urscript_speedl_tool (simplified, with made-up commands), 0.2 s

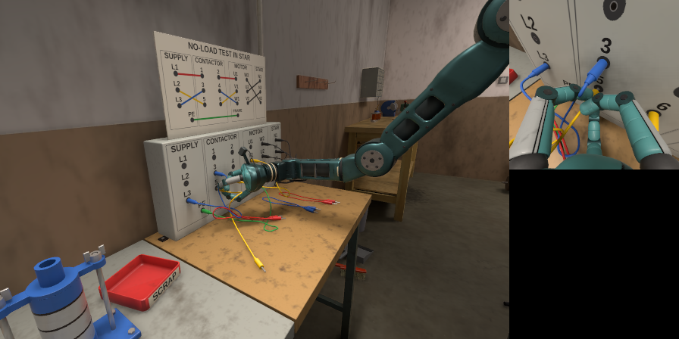R -122 268 742, -93 34 16, 29 40 87, 9, tips 0 -11 140, -11 -6 124, -13 8 140. Base. Camera 381, -1 27 96, 100 4 0

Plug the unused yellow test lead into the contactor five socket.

speedl(in_tool([0.005, 0.009, -0.001, -0.03, 0.02, -0.01]), a=5)
rq_move(246)
set_thumb([0.000, -0.110, 0.064])
set_index([0.109, 0.063, 0.057])
set_middle([-0.113, 0.065, 0.091])
set_base([0.000, 0.000, 0.00])
